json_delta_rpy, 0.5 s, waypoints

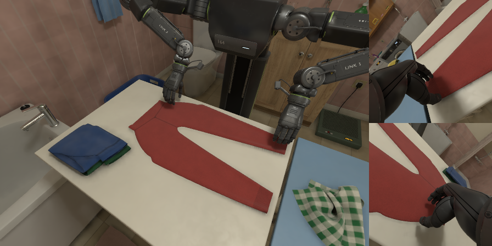R 415 -110 38, 0 0 -100, 100 5 0, 42, tips 13 12 105, 18 67 106, 3 66 105, -10 67 102, -23 69 92. L 381 308 39, 0 1 -100, -100 -5 0, 42, tips 13 -12 104, 18 -66 106, 3 -67 105, -10 -67 102, -23 -69 92. Base. Camera 923 292 540, -57 -41 -71, -57 82 -2

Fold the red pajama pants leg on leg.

{"right": {"position": {"x": -3.2, "y": -0.4, "z": -24.5}, "rotation": {"roll": 0.2, "pitch": -0.3, "yaw": -0.4}, "thumb": {"thumb_x": 0.1, "thumb_y": -0.2, "thumb_z": 0.0}, "index": {"index_x": 0.0, "index_y": 0.2, "index_z": 0.0}, "middle": {"middle_x": 0.0, "middle_y": 0.1, "middle_z": 0.0}, "ring": {"ring_x": 0.0, "ring_y": -0.2, "ring_z": 0.0}, "little": {"little_x": 0.2, "little_y": -0.5, "little_z": 0.0}}, "left": {"position": {"x": 0.1, "y": 1.0, "z": -26.2}, "rotation": {"roll": -0.6, "pitch": -0.4, "yaw": 0.0}, "thumb": {"thumb_x": 0.1, "thumb_y": 0.2, "thumb_z": 0.0}, "index": {"index_x": 0.0, "index_y": -0.2, "index_z": 0.0}, "middle": {"middle_x": 0.0, "middle_y": -0.2, "middle_z": 0.0}, "ring": {"ring_x": 0.0, "ring_y": 0.2, "ring_z": 0.0}, "little": {"little_x": 0.2, "little_y": 0.5, "little_z": 0.0}}, "base": {"forward": 0.2, "left": 0.2, "turn_left": 0.0}}
